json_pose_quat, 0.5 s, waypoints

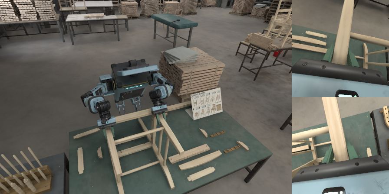R 713 -360 1065, 45 -2 -89, -3 -100 0, 38. L 728 20 1064, 68 -3 -73, -3 -100 0, 38. Base. Camera 1430 -416 1917, -73 32 -61, 39 92 1
{"right": {"position": [0.713, -0.360, 1.065], "rotation": [0.005, 0.972, -0.016, 0.234], "gripper": 0.038}, "left": {"position": [0.728, 0.020, 1.064], "rotation": [0.008, 0.930, -0.016, 0.368], "gripper": 0.038}, "base": [0.000, 0.000, 0.000]}

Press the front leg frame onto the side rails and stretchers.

{"right": {"position": [0.712, -0.360, 1.060], "rotation": [0.003, 0.972, -0.016, 0.234], "gripper": 0.028}, "left": {"position": [0.727, 0.019, 1.059], "rotation": [0.005, 0.930, -0.016, 0.368], "gripper": 0.028}}
